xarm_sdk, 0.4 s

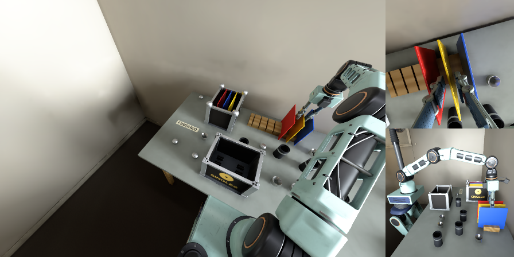R 719 -146 167, 10 0 -99, 1 -100 0, 25. Base. Head 28 52. Camera -14 170 698, 54 29 -79, 47 -88 0
arm.set_servo_cartesian([719.2, -145.6, 166.8, 179.9, -5.9, 0.5])
arm.set_gripper_position(156)
base.move(0.0, 0.0, 0.0)
head.move(28.0, 52.0)

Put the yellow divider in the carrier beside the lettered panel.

arm.set_servo_cartesian([719.3, -145.5, 167.0, 179.9, -5.9, 0.5])
arm.set_gripper_position(6)
